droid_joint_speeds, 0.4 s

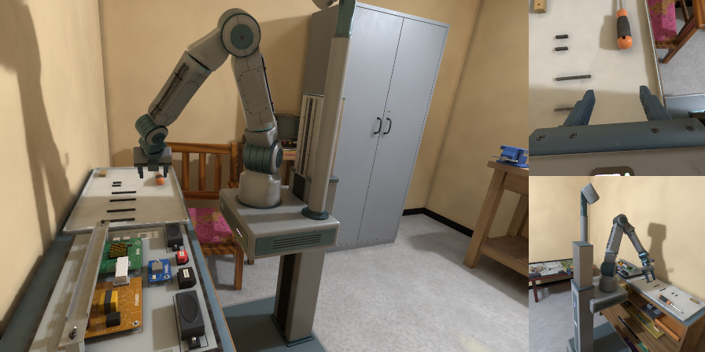R joints -46 23 -54 135 -36 35 -64, 397 -146 96, -3 -61 -79, -100 3 1, 65. Torso joints 486. Base. Camera 434 863 417, -39 -87 -30, -92 38 9

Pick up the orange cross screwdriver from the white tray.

[0.31, 0.31, -0.30, 0.07, -0.41, -0.52, 0.05, 0.38, -0.004, 0.000, 0.000, 0.000]
